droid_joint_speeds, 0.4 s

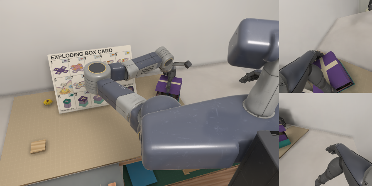R joints 63 58 -49 81 79 -84 1, 534 -314 142, -9 49 -87, 99 17 0, 96, tips 15 -13 123, 21 106 124, 4 107 125, -13 107 121, -28 104 102. L joints 37 96 -92 91 77 -57 41, 560 84 150, -5 -7 -100, -94 35 2, 96, tips 15 17 120, 20 -109 122, 4 -108 124, -12 -108 120, -28 -102 103. Torso joints 538. Camera -315 293 816, 77 -4 -64, -4 -100 2

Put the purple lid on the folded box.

[0.00, 0.00, 0.00, 0.00, 0.00, 0.00, 0.00, 0.00, 0.000, 0.000, 0.000, 0.000, 0.000, 0.000, 0.000, 0.000, 0.000, 0.000, 0.000, 0.000, 0.000, 0.000, 0.000, -0.01, -0.14, 0.06, -0.20, 0.31, -0.10, -0.23, 0.00, 0.000, 0.000, 0.000, 0.000, 0.000, 0.000, 0.000, 0.000, 0.000, 0.000, 0.000, 0.000, 0.000, 0.000, 0.000, 0.000]
